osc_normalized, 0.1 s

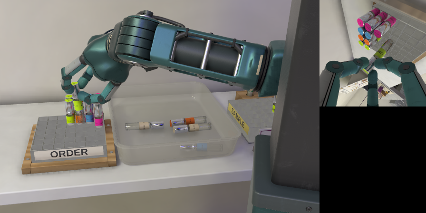R 176 453 134, 20 68 -71, -94 -7 -33, 14, tips 0 -17 152, 11 6 150, -15 9 152. Base. Camera -459 135 427, 88 21 -43, 24 -97 1

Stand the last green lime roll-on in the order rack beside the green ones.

[0.016, 0.032, -0.013, 0.029, 0.002, -0.019, 0.99, 0.000, 0.000, 0.000, 0.000, 0.000, 0.000, 0.000, 0.000, 0.000, 0.000, 0.000, 0.000]
